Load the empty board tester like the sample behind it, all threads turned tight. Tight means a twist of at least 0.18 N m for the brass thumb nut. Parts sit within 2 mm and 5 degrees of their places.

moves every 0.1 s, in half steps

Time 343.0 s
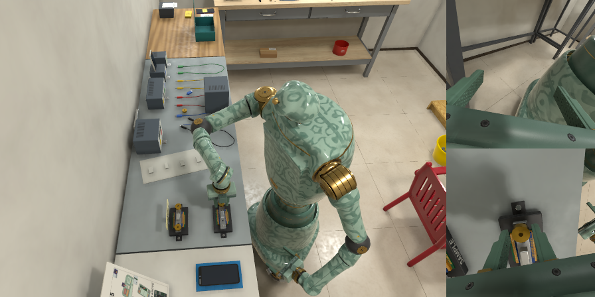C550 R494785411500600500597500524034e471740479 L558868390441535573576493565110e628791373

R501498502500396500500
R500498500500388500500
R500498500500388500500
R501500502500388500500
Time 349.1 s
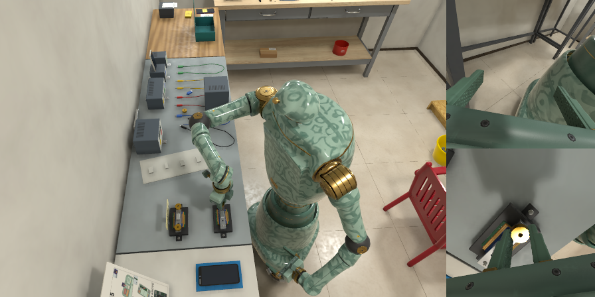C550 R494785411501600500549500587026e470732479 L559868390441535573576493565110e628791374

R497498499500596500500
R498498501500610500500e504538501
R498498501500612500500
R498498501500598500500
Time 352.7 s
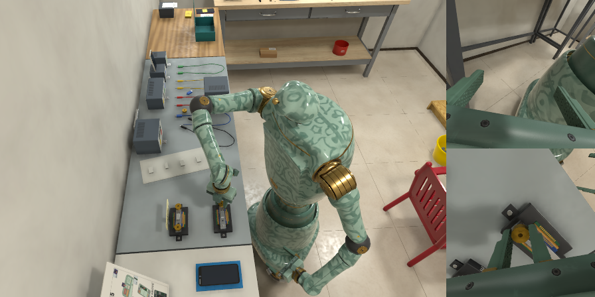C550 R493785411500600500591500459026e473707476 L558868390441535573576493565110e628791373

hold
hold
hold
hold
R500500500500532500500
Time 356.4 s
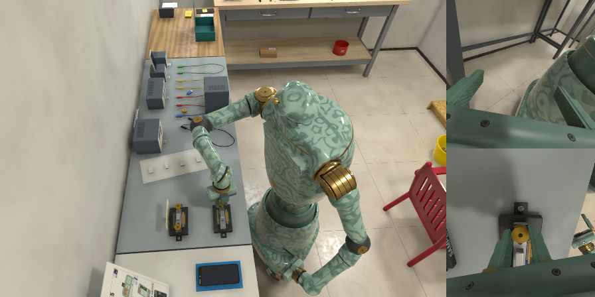C550 R494786411500600500594500533026e470738479 L559868390441535573576493565110e628791373

hold
hold
hold
R500500500500500500510
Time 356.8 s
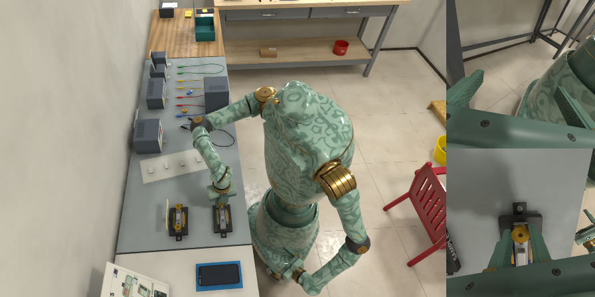C550 R494786411500600500597500526030e470738479 L558868390441535573576493565110e628791373

hold
hold
hold
R500488500
R500468500
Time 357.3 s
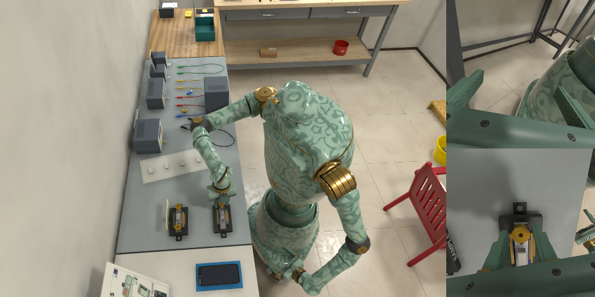C550 R493785411500600500597500526036e470738479 L558868390441535573576493565110e628791373

R491448516500496500500
R477438544501488502500
R458446569499478504514
R447466586498470507500
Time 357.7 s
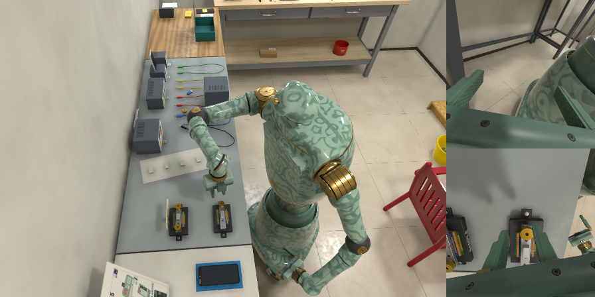C550 R489774419499600499594501534036e467730487 L559868390441535573576493565110e628791373

R441486594499466511500
R440496597499462515500
R438500597499456522500
R435502596501454527500
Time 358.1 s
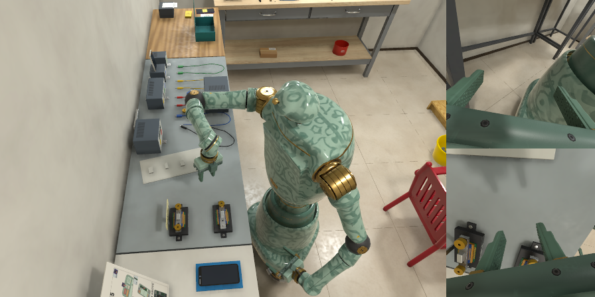C550 R477772436490599496583510555048e464725511 L558868390441535573576493565110e628791373

R435500596504452530500
R437500595506452530500
R437500595509450527500
R440502597512448523500
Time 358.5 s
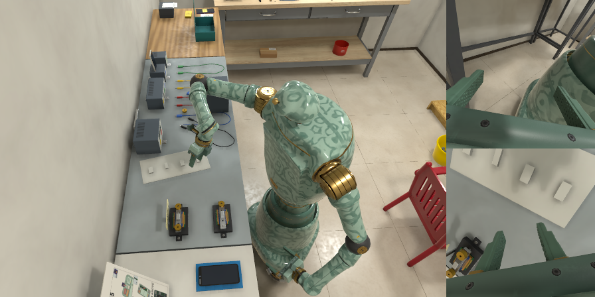C550 R464772456472596492554523581050e469722536 L558868390441535573576493565110e628791373

R447502598515448518500
R453502603519448513500
R458502605522446507500
R464502605521446506500
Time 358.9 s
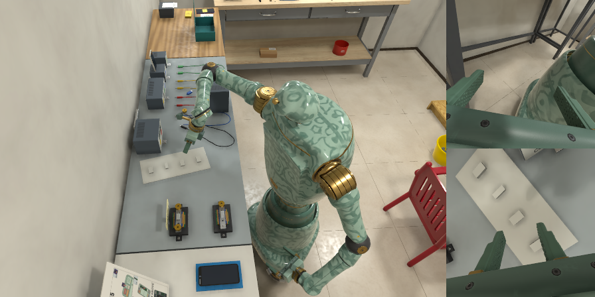C550 R451773481464593490512515598050e482722558 L558868390441535573576493565110e628791373

R471502607521446506500
R476502610522446503500
R482502610522448497500
R489504609521448488500
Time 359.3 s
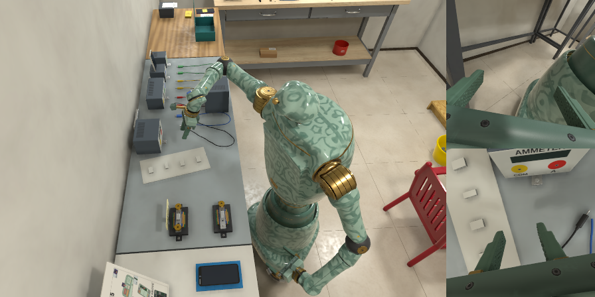C550 R446773504467594490473500596050e498724573 L559868390441535573576493565110e628791373

R494504612521448482500
R494504614522448478500
R494504612519450476500
R494504612515454476500
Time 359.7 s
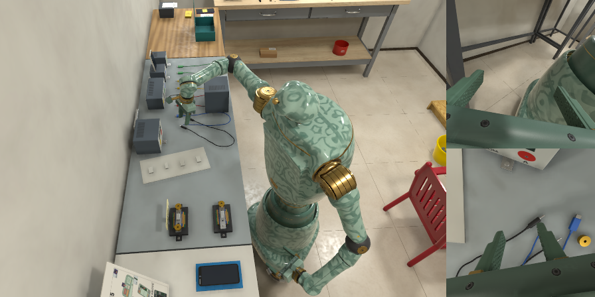C550 R444774528485599495439494579050e508725578 L558868390441535573576493565110e628791373

R494504612512456479500
R491504611509460484500
R489510609507464489500
R488516608504468492500e511504507
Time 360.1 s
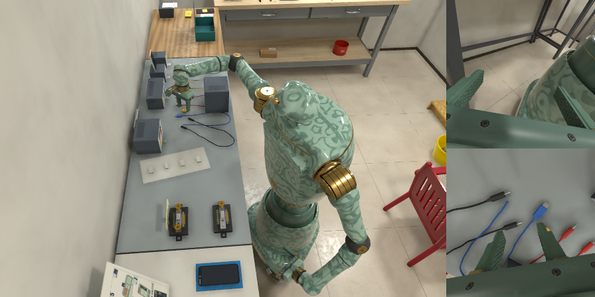C550 R443776552498600499418499557050e511725580 L558868390441535573576493565110e628791373

R491526585503474497500e508506506
R493536549502486499500e501506504
R498530518502494499500
R499514504
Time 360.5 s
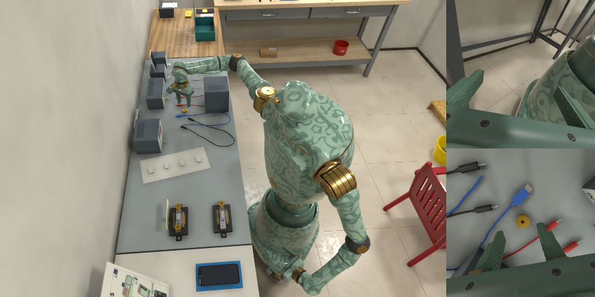C550 R442782564501600499412501547050e512726580 L559868390441535573576493565110e628791374

hold
hold
hold
R498508501501496502485
R498518501501492502500
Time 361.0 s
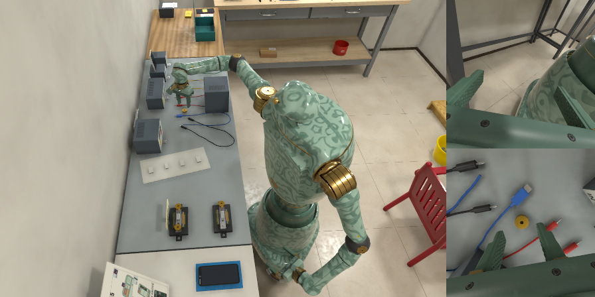C550 R441783564500600500411500546036e512726580 L558868390441535573576493565110e628791374

R498528501503488501500
R498534501502486499500
R498534501
R500530500
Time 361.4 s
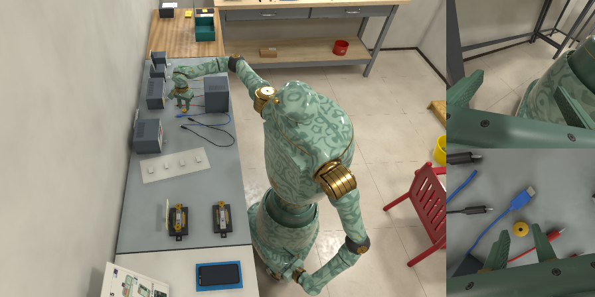C550 R441789565500600501408500538035e511726580 L558868390441535573576493565110e628791374

R501526502501500502500
R500520500
R502510499
hold
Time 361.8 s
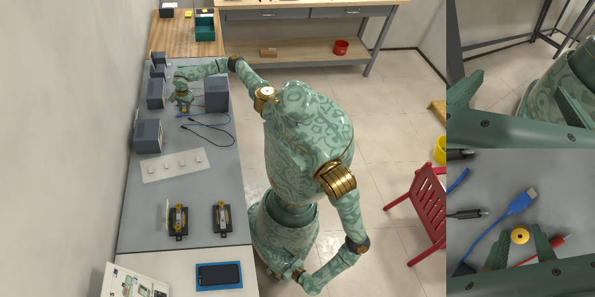C550 R441794565500600501408499538035e511726580 L558868390441535573576493565110e628791374

hold
hold
R500500500500500500465
hold
